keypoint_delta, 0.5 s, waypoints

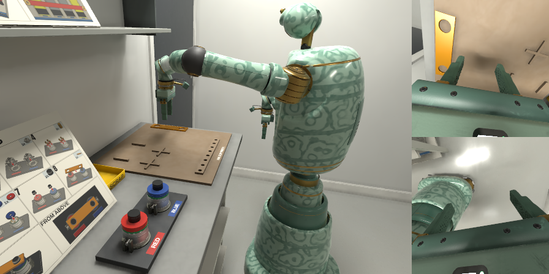R 357 563 1418, 0 100 0, 22 -1 97, 110. L -162 366 1112, 1 100 -1, -19 0 -98, 62. Base. Camera 1331, 1 39 92, 100 -3 0

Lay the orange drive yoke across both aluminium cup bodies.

R500500500500500500500500500 L491543599495500500500500499
